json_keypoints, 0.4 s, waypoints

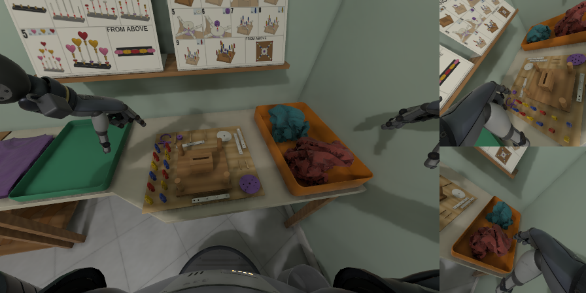R 361 -439 319, 0 0 -100, 100 0 0, 96, tips 15 -12 123, 21 106 124, 4 106 125, -13 107 122, -28 104 102. L 420 260 284, 0 0 -100, -87 50 0, 71, tips 15 12 123, 15 -105 124, 6 -44 75, -10 -40 69, -22 -39 61. Base. Head 0 49. Camera 128 0 569, 66 0 -75, 0 -100 0
{"right": {"points": [360.6, -439.5, 438.5, 302.6, -439.4, 318.5, 418.6, -439.4, 318.5], "thumb": [14.9, -12.0, 123.1], "index": [21.1, 105.7, 124.2], "middle": [3.9, 106.3, 125.3], "ring": [-12.5, 106.7, 121.6], "little": [-28.2, 104.4, 102.2]}, "left": {"points": [420.1, 260.0, 403.5, 380.5, 282.3, 283.5, 459.6, 237.1, 283.5], "thumb": [15.2, 11.9, 123.1], "index": [15.4, -104.5, 124.1], "middle": [5.9, -43.9, 74.8], "ring": [-9.9, -39.8, 69.2], "little": [-21.5, -38.7, 60.9]}, "base": [0.0, 0.0, 0.000], "head": [0.000, 0.853]}

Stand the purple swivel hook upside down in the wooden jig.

{"right": {"points": [360.3, -439.3, 438.3, 302.4, -439.2, 318.3, 418.4, -439.1, 318.3]}, "left": {"points": [453.5, 265.5, 376.4, 425.3, 276.1, 256.4, 481.9, 254.3, 256.5], "thumb": [15.3, -8.9, 117.2], "index": [15.4, -81.5, 112.0], "middle": [6.3, -43.7, 75.2], "ring": [-10.2, -39.7, 65.8], "little": [-21.3, -38.6, 60.1]}, "base": [-0.1, 0.0, 0.000]}
